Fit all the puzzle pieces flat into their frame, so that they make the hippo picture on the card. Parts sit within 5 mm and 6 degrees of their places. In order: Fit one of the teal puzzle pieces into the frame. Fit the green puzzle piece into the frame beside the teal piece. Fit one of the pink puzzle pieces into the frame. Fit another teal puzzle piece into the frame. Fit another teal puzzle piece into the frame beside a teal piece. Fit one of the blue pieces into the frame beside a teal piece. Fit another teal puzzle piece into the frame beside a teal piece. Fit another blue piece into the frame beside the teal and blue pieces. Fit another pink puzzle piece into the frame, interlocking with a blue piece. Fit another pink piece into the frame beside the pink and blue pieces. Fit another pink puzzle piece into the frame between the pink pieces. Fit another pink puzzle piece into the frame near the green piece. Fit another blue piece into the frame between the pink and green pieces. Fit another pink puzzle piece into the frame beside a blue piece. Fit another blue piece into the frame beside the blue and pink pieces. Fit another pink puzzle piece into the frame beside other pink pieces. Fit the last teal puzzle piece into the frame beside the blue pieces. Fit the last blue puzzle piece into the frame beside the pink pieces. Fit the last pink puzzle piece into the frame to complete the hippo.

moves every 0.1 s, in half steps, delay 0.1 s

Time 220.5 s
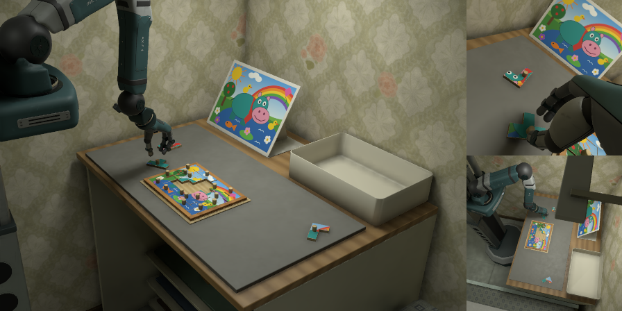C527 R442697639491599507571501571026t515526625i521568625m504568625e432557616

R495522503484462478500
R498516502490480490500
hold
R498500500500500500500
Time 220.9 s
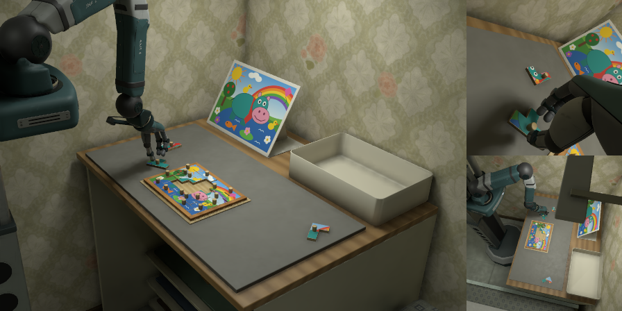C527 R442701640509600495545500589026t515526625i521568625m504568625e430560618

R498500500
R500502500t500506500i500496500m500495500
R504506501502504502500
R506510499501508504500i500496500m500494500
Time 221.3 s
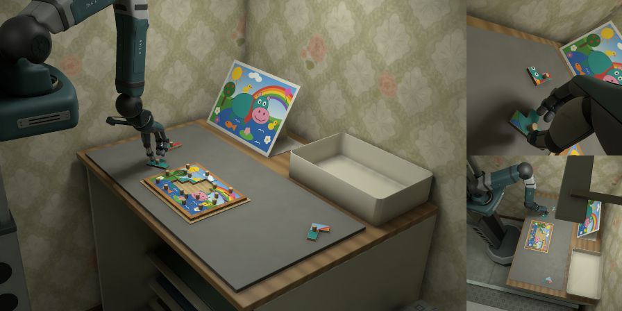C527 R442701640509600495545500589025t515527625i521567625m504567626e430560618

R507514497502506502500t500505500i500496500m500494500
R504518499t500505500i500496500m500494500
R502514500t500505500i500496500m500494500
R500510500t500505500i500495500m500494500
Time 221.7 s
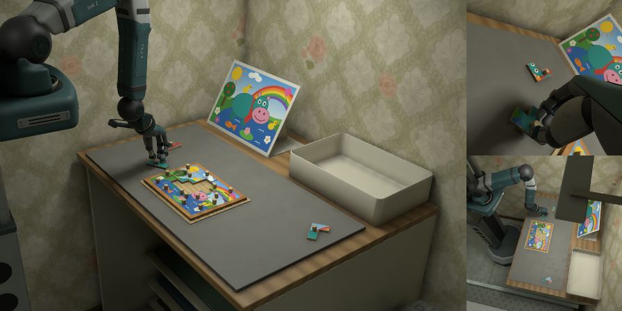C527 R443704640507600496548500588011t515534625i521562625m504559626e431563618

Rt500505500i500495500m500494500
Rt500502499i500499499m500499499
Rt500504498i500498499m500500499
hold
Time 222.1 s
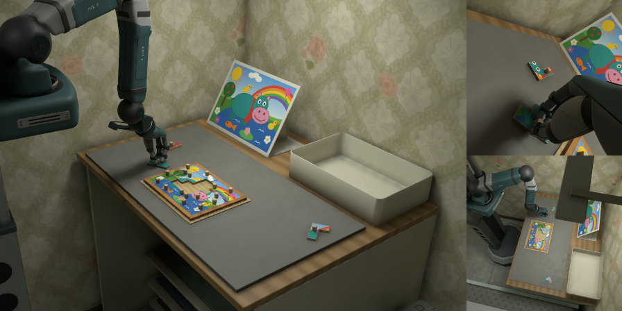C527 R443705640507600496548500588004t515537625i521559626m504553626e432564619

R500496500t500506499i500495499m500497500
R501470494500502500500
R508446483500506502500
R529450451501520504500
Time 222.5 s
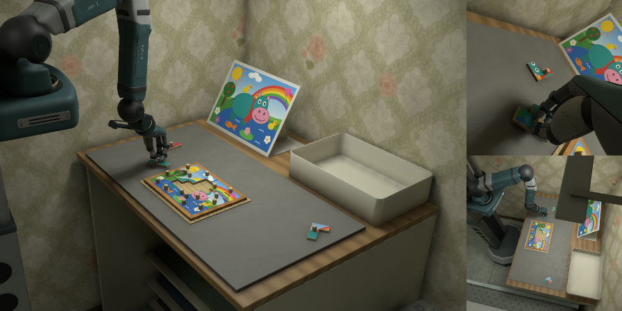C527 R443703639507600496549500587003t515538625i522559626m504552625e431562618

R548466416503534505500
R560484398505540505500
R564496393503544505500t502506498i499494498
R564504391503546505500
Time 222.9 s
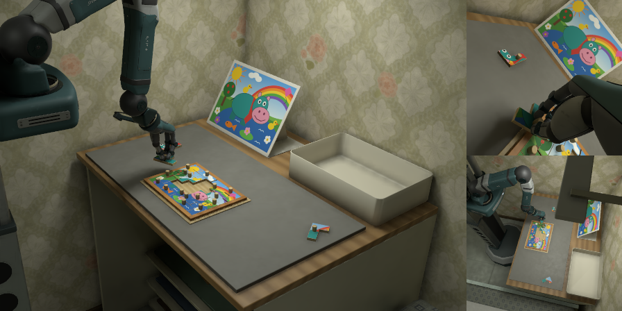C527 R452695624503600498567500575002t515538625i522559626m504551625e440554607

R558512400503542503500
R539526433502528500500
R517536469500512500500
R506524489
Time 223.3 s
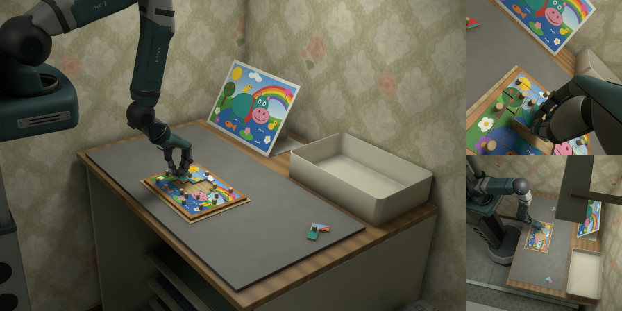C527 R462697605499600501585500553002t515539625i521559626m504551625e452558594

hold
R501502496
hold
R500500500500502500500
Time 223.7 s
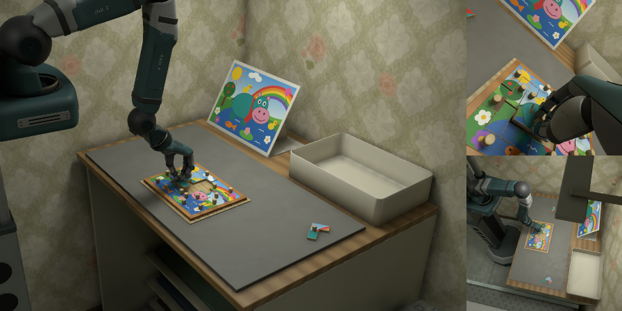C527 R463701604499600500586500552002t515539625i521559626m504551625e454561594

R503500497506508499500
R503502495510514500500
R501508496508510500500
R500512498
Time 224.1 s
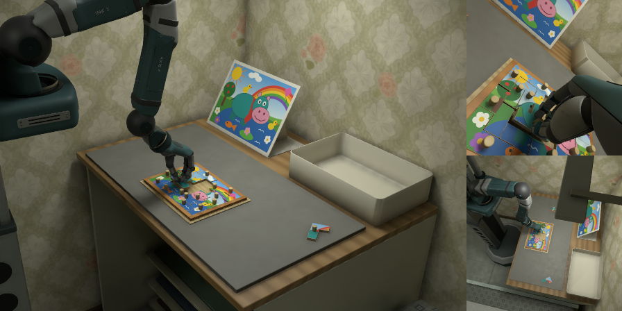C527 R463701603499600504588499547002t515539625i521559626m504551625e455562593

R500514500
R500512502
R500510502
R498506502
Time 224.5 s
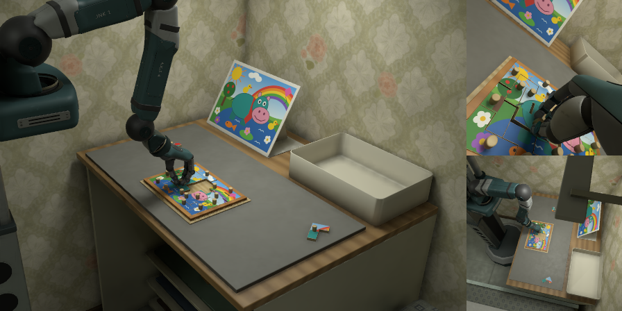C527 R463704603500600506589498545002t515539625i521559626m504551625e455566593

R496502501
R494500501500498500500t502505499i499495499
hold
R498502502
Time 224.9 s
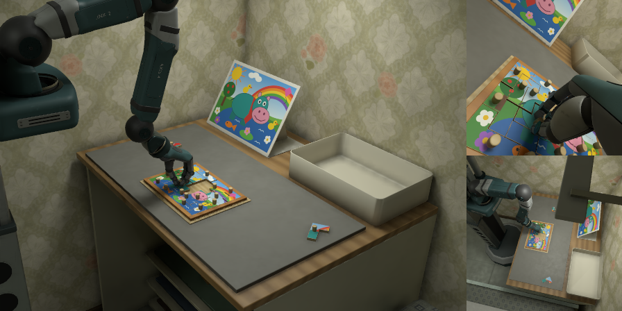C527 R462704604500600506589497546002t515539625i521560626m504551625e455566594

hold
hold
R500502500500500498500t501503499i500496499
R500502500503500497500t500501500i500499500
Rt500499500i500501500m500501500
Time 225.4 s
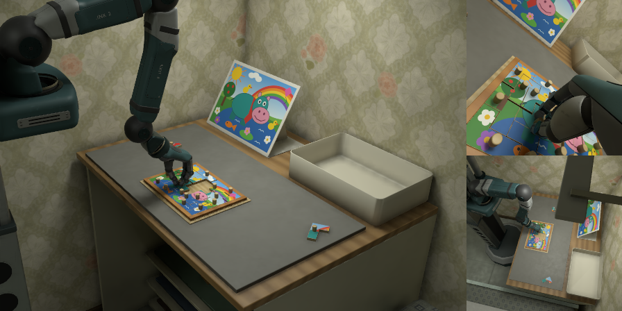C527 R462704604501600507589496546002t516538625i521560626m504551625e455567594

Rt500497500i500503500m500504500
R500498500t500495500i500505500m500506500
R502490498t500486499i500513499m500514500
R511476494500502500500t500488499i500512498m500514499
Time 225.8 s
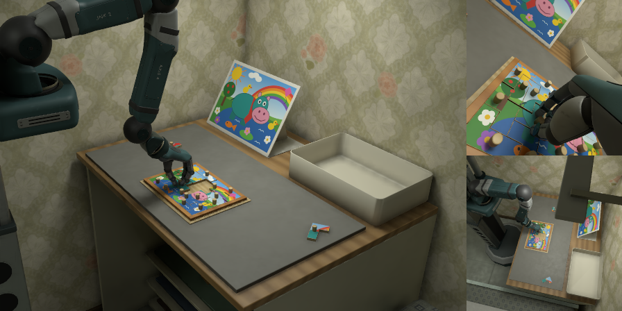C527 R462704604501600507589496546013t516533625i521566626m504557625e455567594

R526466485500508500500t500492500i500506499m500513500
R554474466498516500500t500498500i500497500m500506501
R582488450498522502500m500501501
R596496443498524502500
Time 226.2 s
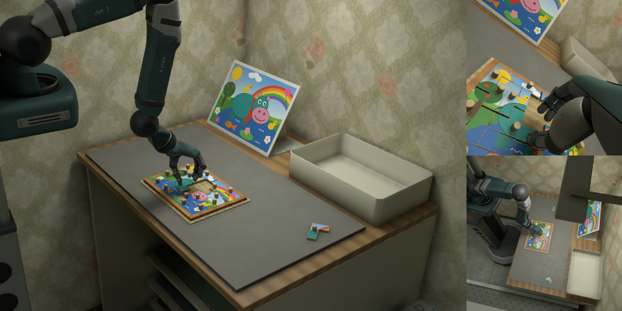C527 R471699599502600506592496538030t515525624i521571625m504569625e457561589

R601498440498522500500i500498500
R601498440496520499500
R599498437498520502500
R599498437498518502500
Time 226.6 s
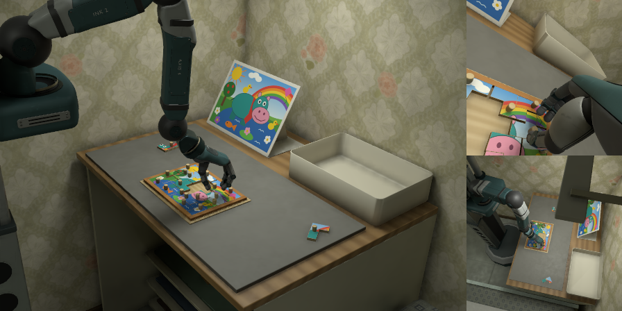C527 R493698586502600504597497523027t516526624i521568625m504568625e461559575

R599500437498516500500
R599500437498514500500
R601498438498514500500
R599498437498512500500
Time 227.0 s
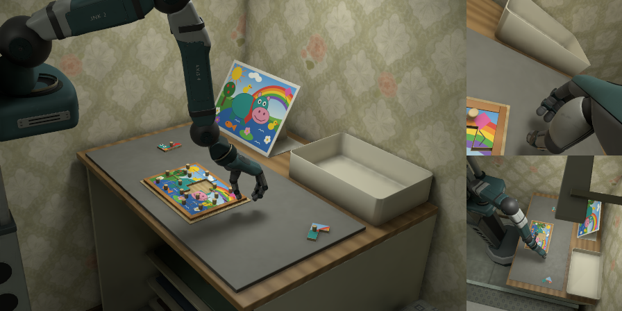C527 R518698572501600503600499509027t516526624i521568625m504568625e465561561

R597500437498512502500
R599500437498510502500
R599498439498508500500
R594500440498508500500
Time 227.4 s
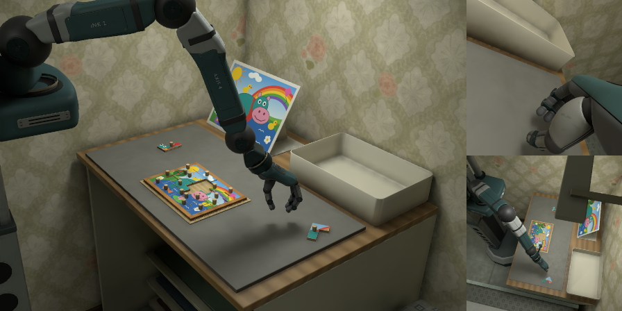C527 R537698560500600501600500502027t516526624i521568625m504568625e467566555

R590502443498508500500
R571510456498506500500
R545516471
R521512486
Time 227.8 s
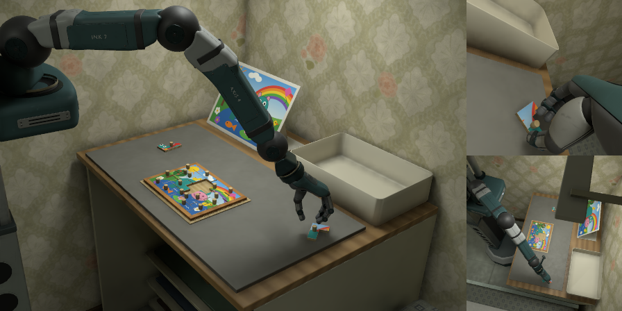C527 R554700550499600500600501497027t516526624i521568625m504568625e469578549

hold
R500500498
hold
Rt500505500i500495500m500495500
R500506500
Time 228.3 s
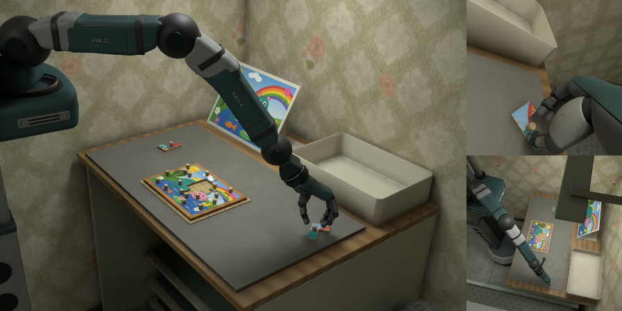C527 R556701549500600500600500497027t516526624i521568625m504568625e470581548

R502512500i500495500m500495500
R502516500t499504500i500494500m500495500
R502518500t499504500i500495500m500495500
R502514500t500504500i500494500m500495500
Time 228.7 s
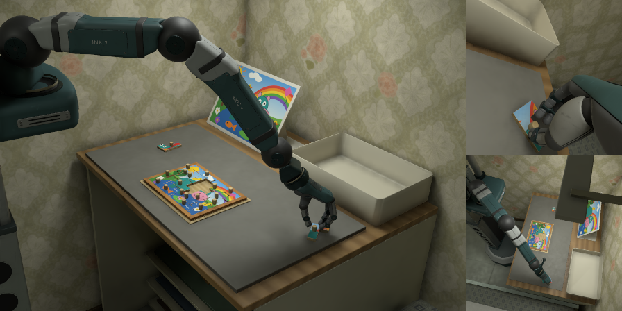C527 R556703549500600500600500497016t516531624i521562626m504562625e470584548

R500510502t500504500i500494500m500495500
Rt500504500i500494500m500495500
Rt500499500i500499500m500495500
Rt500499500i500500499m500495500
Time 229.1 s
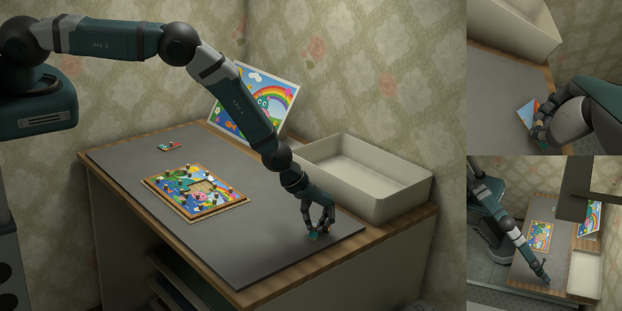C527 R556705549500600500600500497007t515534625i521556626m504556625e470586548

Rt501505498i500495498m500500499
R498496498t501507498i500494498
R498472500m500501499
R495448503504506501500
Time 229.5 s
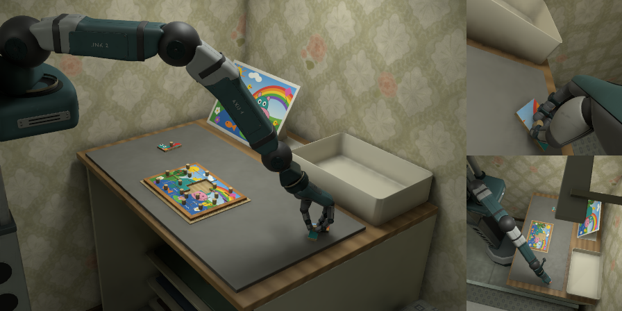C527 R556705549500600500600500497005t515535624i522555626m504553625e470586548

R471436512518524502500
R444440525534544503500
R425464533543558509500
R418490538547566518500
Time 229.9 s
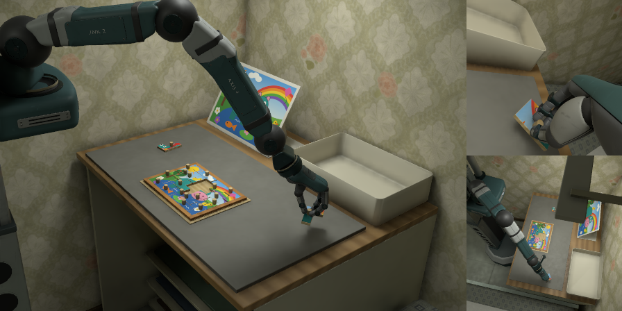C527 R548692553500598518597504474004t514535624i522555626m504553624e467566549

R418502540546568526500
R418508540540568533500
R425526537533564538500
R436546533523554538500
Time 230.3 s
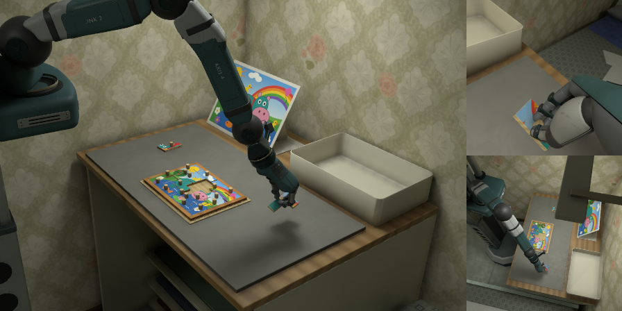C527 R532692561499589546574531440004t514535624i522555626m504553624e465560552

R463552521511532525500
R488544508504512509500
R496528507
R498516512500498500500
